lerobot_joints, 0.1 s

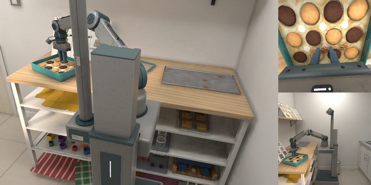R joints -41 63 32 53 -30 71 -94, 462 555 63, 0 0 -100, 32 95 0, 26. Torso joints 532. Base. Camera -745 -189 630, 85 16 -50, 22 -97 6
{"j1.pos": -40.7, "j2.pos": 62.7, "j3.pos": 32.3, "j4.pos": 52.9, "j5.pos": -29.9, "j6.pos": 71.1, "j7.pos": -93.9, "grip.pos": 24, "t1.pos": 532.4, "forward.pos": 0.0, "left.pos": 0.0, "turn_left.pos": 0.0}

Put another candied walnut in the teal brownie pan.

{"j1.pos": -40.5, "j2.pos": 63.3, "j3.pos": 32.2, "j4.pos": 53.5, "j5.pos": -30.1, "j6.pos": 69.6, "j7.pos": -94.0, "grip.pos": 19, "t1.pos": 532.4, "forward.pos": 0.0, "left.pos": 0.0, "turn_left.pos": 0.0}
